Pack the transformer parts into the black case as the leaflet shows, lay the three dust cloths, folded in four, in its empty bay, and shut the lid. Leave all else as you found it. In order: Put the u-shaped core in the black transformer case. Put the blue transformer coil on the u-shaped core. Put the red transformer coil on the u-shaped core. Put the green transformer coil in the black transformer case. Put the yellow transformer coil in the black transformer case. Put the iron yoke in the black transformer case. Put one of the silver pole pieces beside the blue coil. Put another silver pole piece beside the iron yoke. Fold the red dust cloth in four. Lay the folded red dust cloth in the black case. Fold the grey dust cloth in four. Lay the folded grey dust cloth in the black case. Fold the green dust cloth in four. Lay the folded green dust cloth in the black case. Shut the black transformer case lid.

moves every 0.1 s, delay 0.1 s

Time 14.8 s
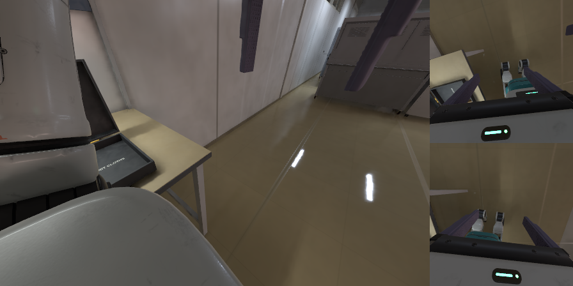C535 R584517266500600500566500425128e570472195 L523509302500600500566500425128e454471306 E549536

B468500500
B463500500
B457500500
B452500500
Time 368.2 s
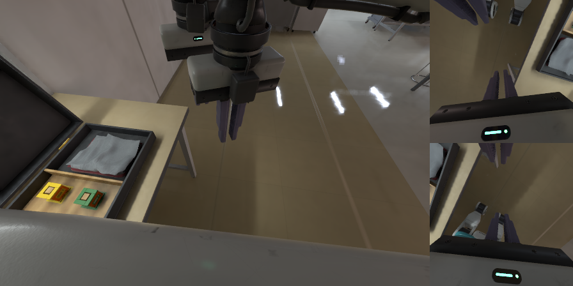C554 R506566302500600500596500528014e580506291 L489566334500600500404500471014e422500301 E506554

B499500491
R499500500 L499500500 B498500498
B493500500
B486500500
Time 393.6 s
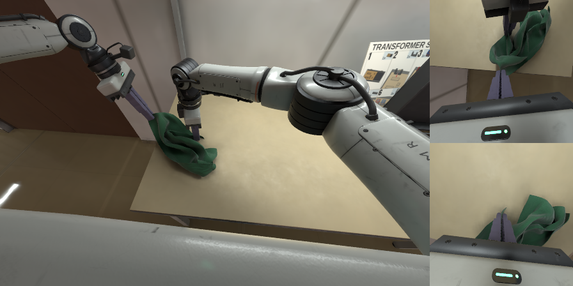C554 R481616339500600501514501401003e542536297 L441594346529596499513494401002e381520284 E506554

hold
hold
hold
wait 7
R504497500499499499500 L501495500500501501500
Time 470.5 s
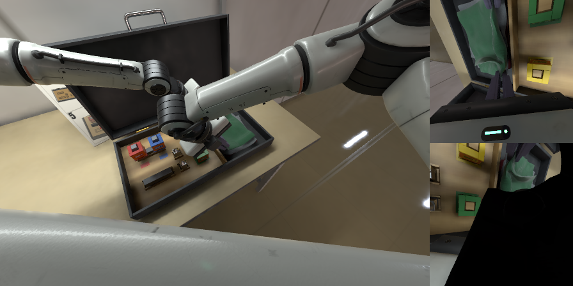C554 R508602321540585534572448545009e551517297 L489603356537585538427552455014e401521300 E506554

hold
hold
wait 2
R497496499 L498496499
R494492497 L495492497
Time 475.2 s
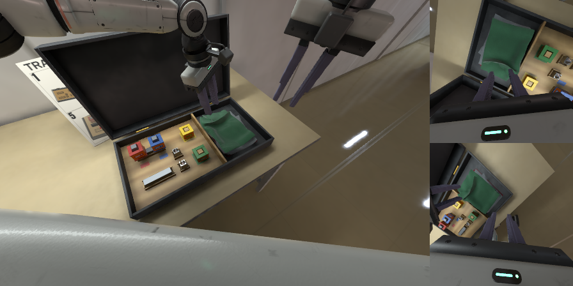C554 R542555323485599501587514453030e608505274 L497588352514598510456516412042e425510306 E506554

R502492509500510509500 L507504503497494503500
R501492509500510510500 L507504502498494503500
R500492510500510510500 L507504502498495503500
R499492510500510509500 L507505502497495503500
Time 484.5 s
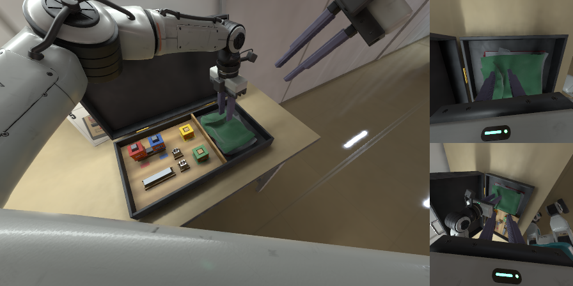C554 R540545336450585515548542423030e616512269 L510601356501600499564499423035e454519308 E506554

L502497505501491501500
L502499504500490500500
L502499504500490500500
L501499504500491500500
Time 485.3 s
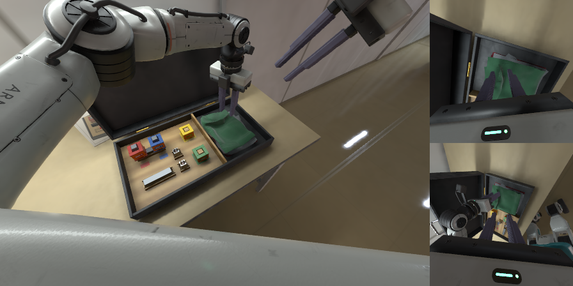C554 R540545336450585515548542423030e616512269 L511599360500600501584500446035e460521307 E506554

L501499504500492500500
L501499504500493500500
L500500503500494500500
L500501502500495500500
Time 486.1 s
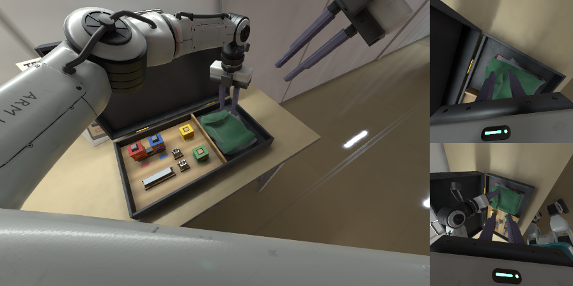C554 R540545336450585515548542423030e616512269 L512599362500600500591500459035e462523306 E506554

L499515498
L499519497e497504501
L499517497
L500510498
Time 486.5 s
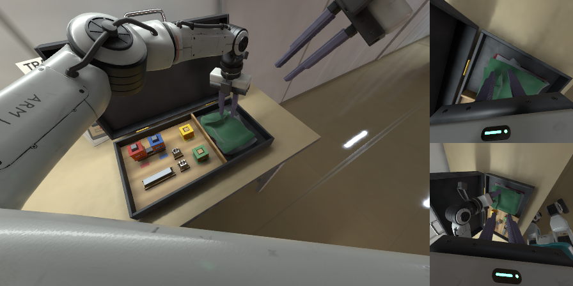C554 R540545336450585515548542423030e616512269 L512606361500600500591500459035e461525307 E506554

hold
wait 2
L499500500500500500493
hold
hold
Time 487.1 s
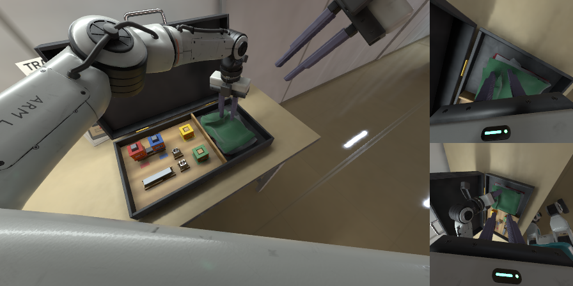C554 R540545336450585515548542423030e616512269 L511607361500600500591500459036e461525307 E506554

hold
L500500500500500500493
hold
L500500500500500500493
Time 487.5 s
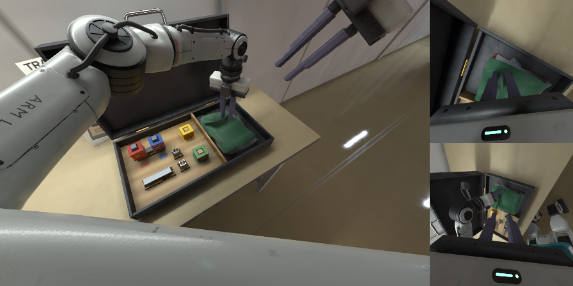C554 R540545336450585515548542423030e616512269 L511607361500600500591500459022e461525307 E506554

hold
L500500500500500500494
hold
L500500500500500500497
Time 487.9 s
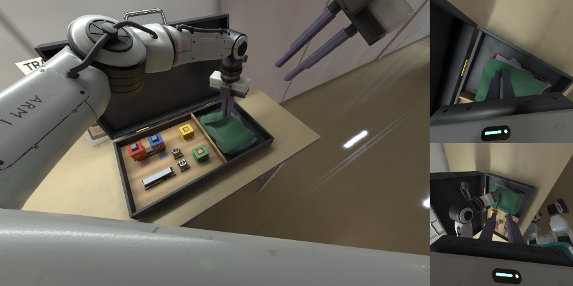C554 R540545336450585515548542423030e616512269 L511607361500600500591500459007e461525307 E506554

hold
L500500500500500500497
hold
hold
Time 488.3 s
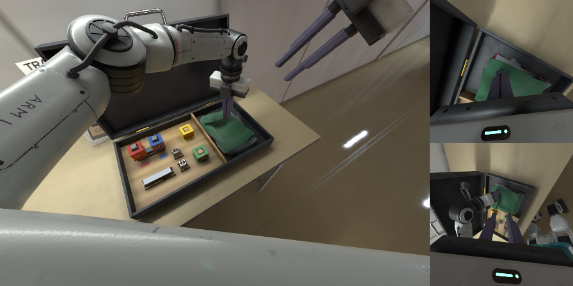C554 R540545336450585515548542423030e616512269 L511607361500600500591500459002e461525307 E506554

hold
L500498501502500501500
L501495502504501501500
L501493502506502501500
L501492502507502500500
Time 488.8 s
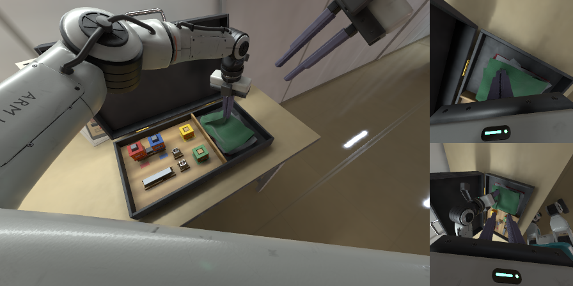C554 R540545336450585515548542423030e616512269 L512605362499600506591504458002e459522307 E506554

L501493502508502501500
L501495503508503501500
L501498503508503501500
L500499503507503502500
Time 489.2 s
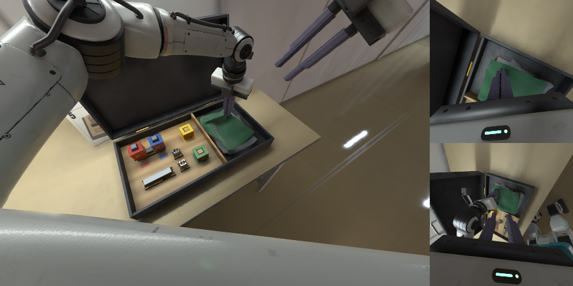C554 R540545336450585515548542423030e616512269 L512603363498598518589510455002e456516307 E506554

L500499503507503502500
L501499502507503502500
L501499503508503502500
L501499503508503501500e498495500
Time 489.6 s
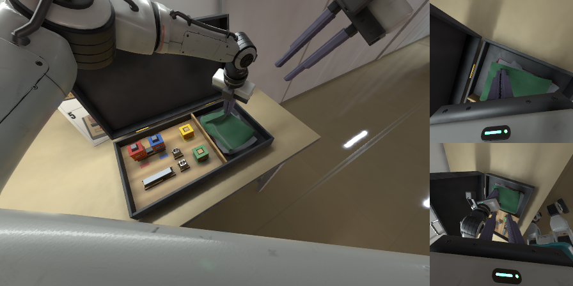C554 R540545336450585515548542423030e616512269 L512603364496596529586518453002e456512306 E506554

L500498503507503502500
L500499503507504502500e495500501
L501500503507504502500
L501500502506503501500
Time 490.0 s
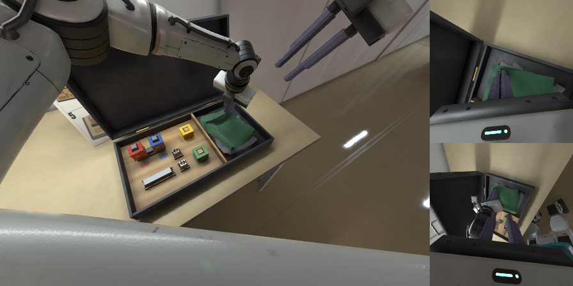C554 R540545336450585515548542423030e616512269 L512602365496592540583525450002e454512306 E506554

L501498502505502501500
L501499502503501501500
hold
L500500501501500500500
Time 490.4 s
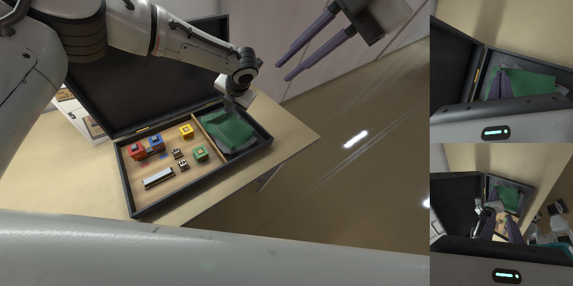C554 R540545336450585515548542423030e616512269 L513602366496590544582529450002e455510306 E506554

L499500500
hold
L500500500
hold
hold
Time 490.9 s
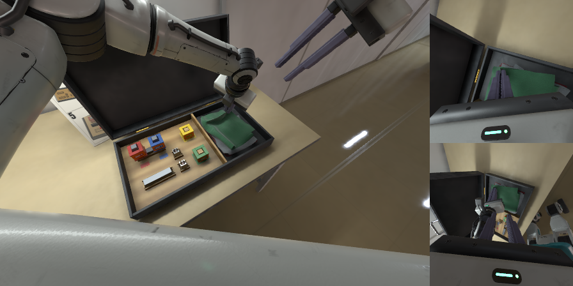C554 R540545336450585515548542423030e616512269 L513602366496589545582529451002e454510305 E506554

L500501499499500500500
L500502499497499500500
L499503498496498499500
L500503497495497498500
L500503498494497498500
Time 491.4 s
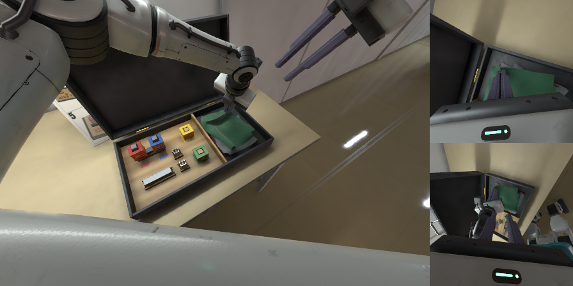C554 R540545336450585515548542423030e616512269 L512603365496591541583526451002e454512306 E506554

L499503498494498499500
L499503497494497499500
L499503497495497498500
L499503497495497498500
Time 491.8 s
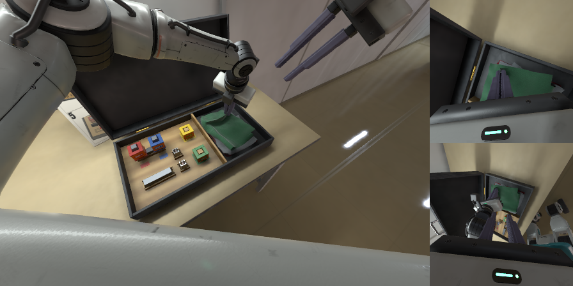C554 R540545336450585515548542423030e616512269 L512604364497595532586519453002e453515307 E506554

L499502497494497499500
L499502497494498499500
L500502497494498499500
L499503497494498499500
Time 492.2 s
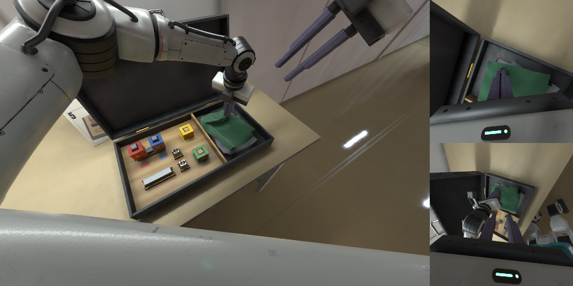C554 R540545336450585515548542423030e616512269 L512605363497597523588513455002e454518308 E506554

L500503497494498498500
L499502497494497499500
L499502497494497499500
L499502497494498499500
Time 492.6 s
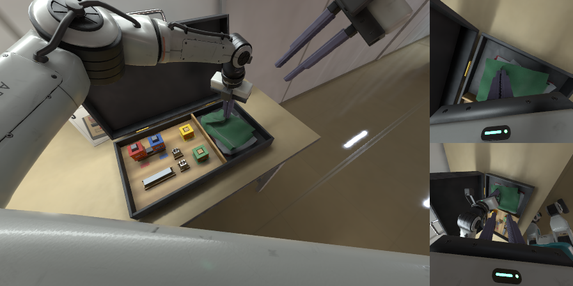C554 R540545336450585515548542423030e616512269 L512606361498599514590508457002e455522308 E506554

L499501497495498499500
L500501498496499499500
L500501498497499499500
hold
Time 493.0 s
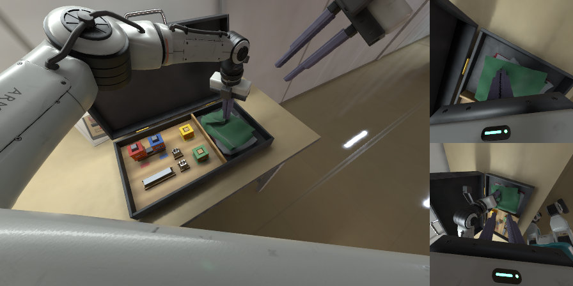C554 R540545336450585515548542423030e616512269 L511607360500600507591503459002e455524308 E506554

hold
hold
L500500500500500500527
hold
hold
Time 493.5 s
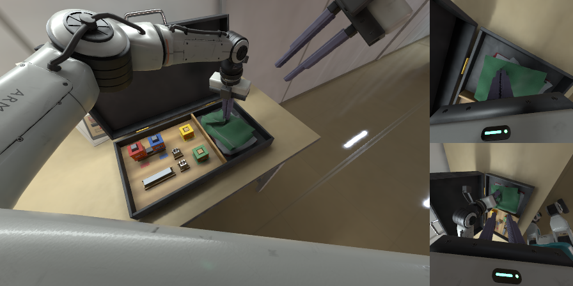C554 R540545336450585515548542423030e616512269 L511607360500600506591503459013e455524308 E506554

hold
hold
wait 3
L500495500500501500500
L500490500500502500500
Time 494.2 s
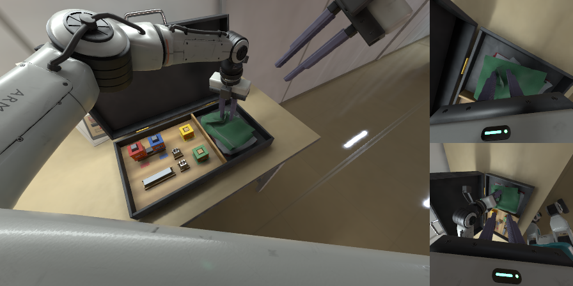C554 R540545336450585515548542423030e616512269 L511607360500600506591503459029e455523308 E506554

L500487500500504500500
L499487499500506500500
L499490498500507500500
L498492498501508500500
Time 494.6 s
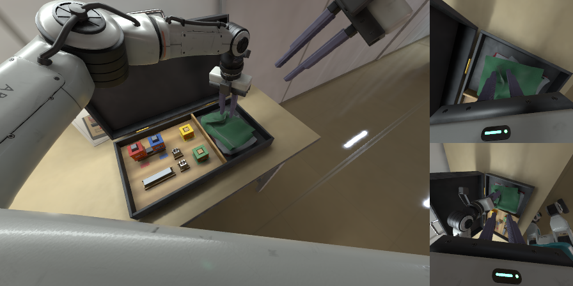C554 R540545336450585515548542423030e616512269 L511601360501600507588503453029e454521308 E506554

L498494497501508500500
L497495495500507500500
L497498495500505500500
L498499497500503500500
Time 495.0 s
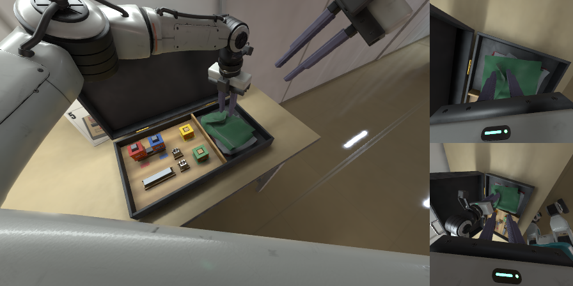C554 R540545336450585515548542423030e616512269 L510599358501600507582503443029e450518308 E506554

L500500498500502500500
hold
L500500500
hold
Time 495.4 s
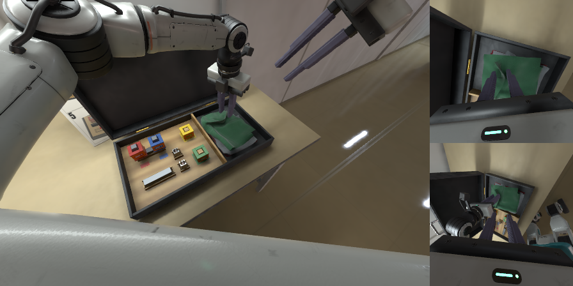C554 R540545336450585515548542423030e616512269 L510599358501600508581503441029e449518308 E506554

hold
L499500497499503500500e500495499
L498500494499506501500e498495499
L498501493499507502500
L498504493499506501500
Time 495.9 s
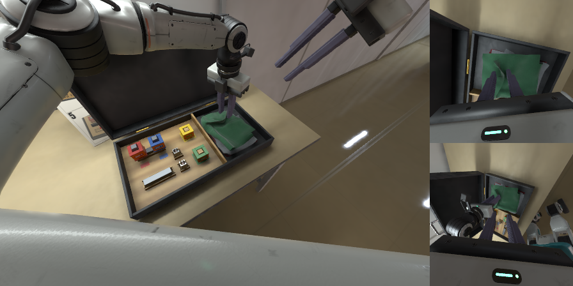C554 R540545336450585515548542423030e616512269 L509599356501600506576504435029e449517308 E506554

L498510495499506501500
L499515496500505500500
L500512497
L500504499500500500500
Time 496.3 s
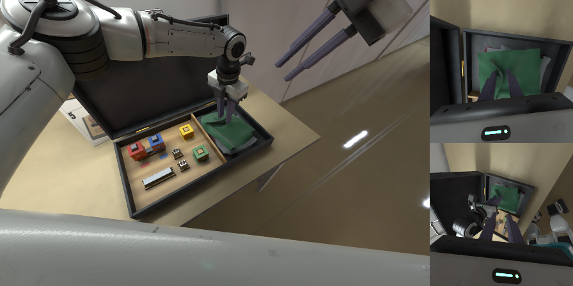C554 R540545336450585515548542423030e616512269 L509604354501600506572503430029e447519309 E506554

hold
hold
L500500500500500500493
hold
hold
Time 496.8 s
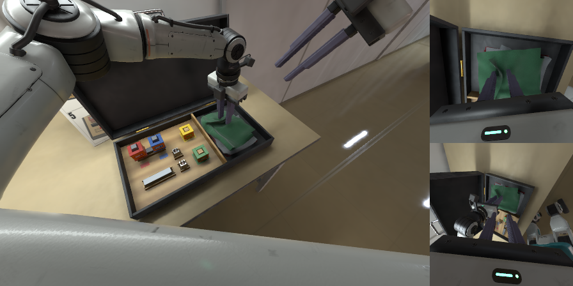C554 R540545336450585515548542423030e616512269 L509604354501600506572504431023e448519309 E506554

L500500500500500500493
hold
L500500500500500500493
hold
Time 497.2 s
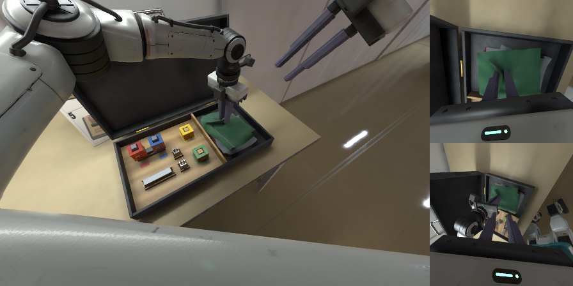C554 R540545336450585515548542423030e616512269 L509604354501600506572504431009e448519309 E506554

L500500500500500500497
hold
L500500500500500500497
hold
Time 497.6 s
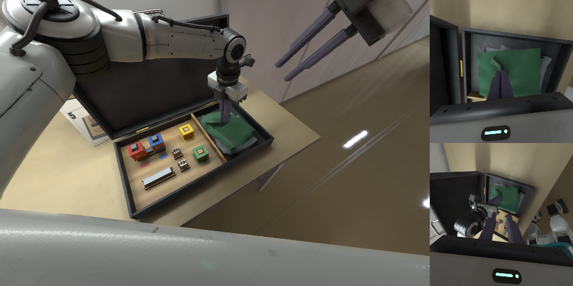C554 R540545336450585515548542423030e616512269 L509604354501600506572504431002e448519309 E506554

hold
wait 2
L500499501502501501500
L500497501503501502500
L500496501505501503500
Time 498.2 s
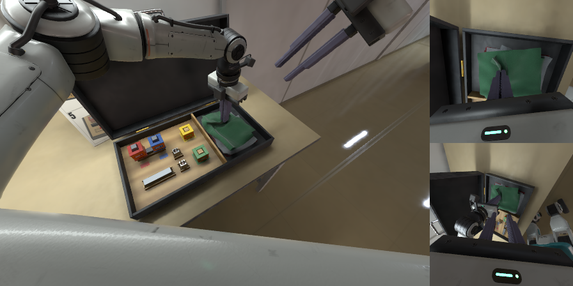C554 R540545336450585515548542423030e616512269 L509603354499600508571506430002e448518309 E506554

L499495501507502503500
L499496501507502503500
L499497502507502503500
L500499502507502504500
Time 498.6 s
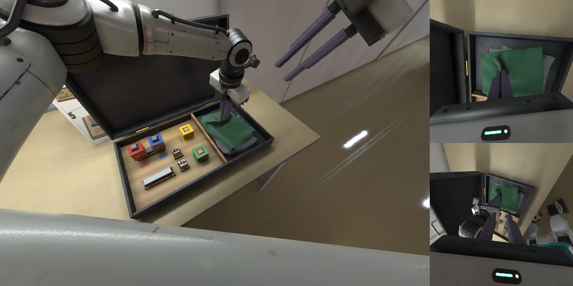C554 R540545336450585515548542423030e616512269 L508601355495598519569517429002e448514308 E506554

L499499503507502505500
L499499503507503505500e508491496
L499499502506503504500
L499499502506503504500
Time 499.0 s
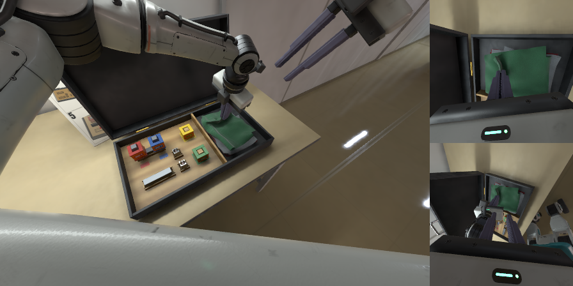C554 R540545336450585515548542423030e616512269 L508601356489595529564529429002e451511306 E506554

L499500502507503504500
L499500503507502505500
L499499503506502505500
L498499504506503504500
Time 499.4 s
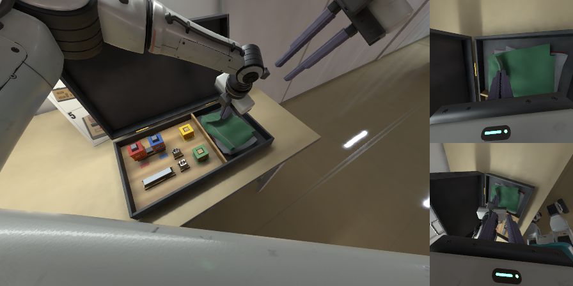C554 R540545336450585515548542423030e616512269 L507601357484591539559540430002e454509305 E506554

L498500503507503504500
L499500503507503504500
L499500503507503504500
L498500504506502504500e503504501
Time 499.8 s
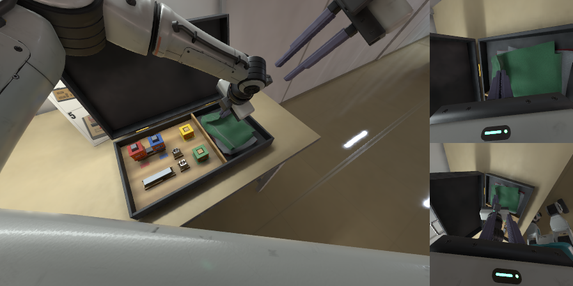C554 R540545336450585515548542423030e616512269 L507601358481585549553551432002e457508304 E506554

L498501503505502504500e502506502
L499501503504502503500
L500500502503501502500
L500500501502500501500
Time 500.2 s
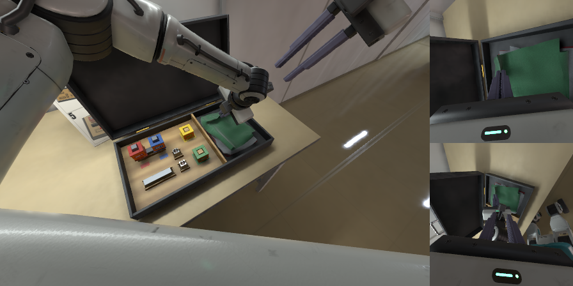C554 R540546336450585515548542423030e616512269 L506601359478581554549557434002e458509304 E506554

hold
hold
hold
L499505501498501500500
L499510502495501499500
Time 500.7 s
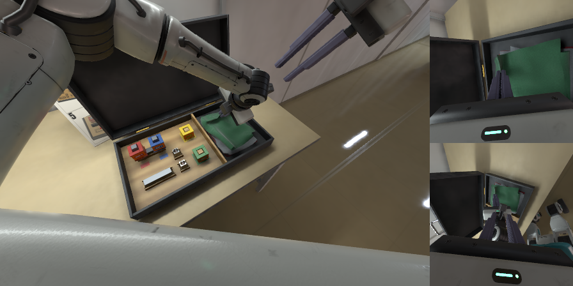C554 R540546336450585515548542423030e616512269 L506601360478581555549557435002e458510305 E506554

L499510502493500498500
L500508502492500498500
L500506501491500497500
L500504500491500496500
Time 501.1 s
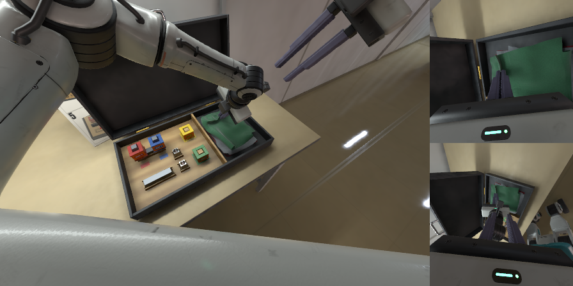C554 R540546336450585515548542423030e616512269 L506606360481587545550548428002e455514306 E506554

L500503500492501496500
L501502499491500496500
L501502499491500496500
L500502500491500496500
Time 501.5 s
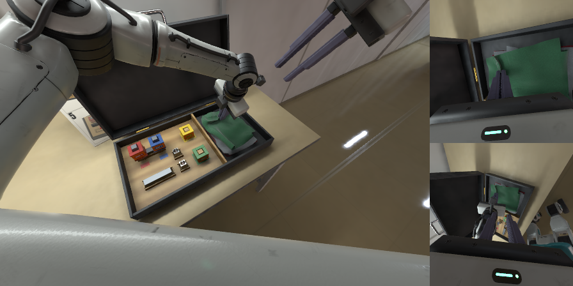C554 R540545336450585515548542423030e616512269 L506607360486593533553535423002e452517308 E506554

L500502500491500496500
L500502500491500496500
L500502500492500496500
L500502499492500497500
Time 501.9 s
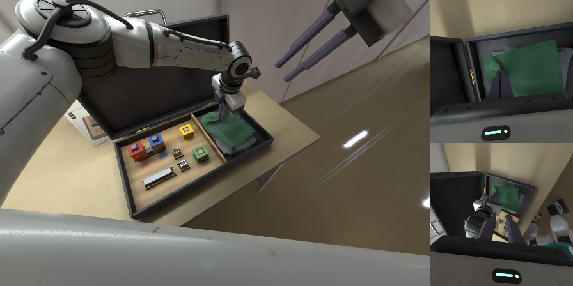C554 R540546336450585515548542423030e616512269 L506607360492598520555521419002e450521309 E506554

L500501500491500496500
L500502500491500496500
L500502500492500497500
L500501500493500497500
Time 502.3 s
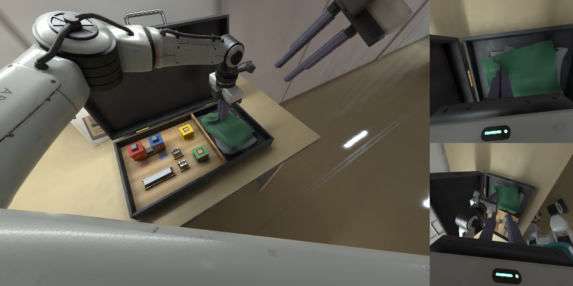C554 R540546336450585515548542423030e616512269 L506608360498600507555507417002e451526309 E506554

L500501500495500497500
L500501499496500498500
hold
L500501500499500500500
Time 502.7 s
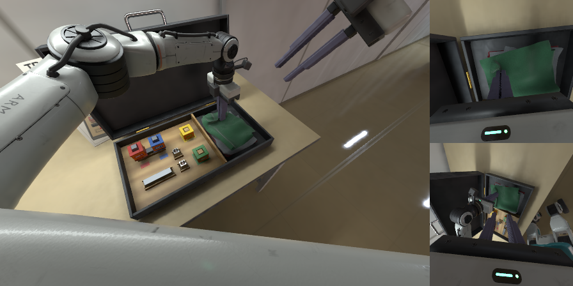C554 R540546336450585515548542423030e616512269 L506608360501600499556499417002e452528309 E506554

hold
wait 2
L500501500
L500502500499500499500
hold
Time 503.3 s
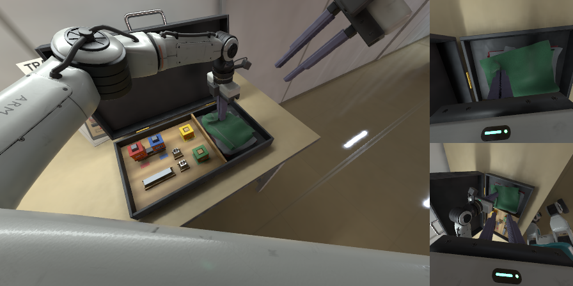C554 R540546336450585515548542423030e616512269 L506608360501600499556498417002e452529309 E506554

hold
hold
L497502504500500500523
L495502508
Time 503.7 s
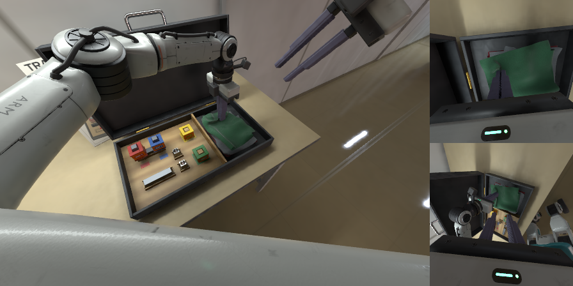C554 R540546336450585515548542423030e616512269 L506608360502600498555498417002e452529309 E506554

L496502506
L498502503
hold
hold
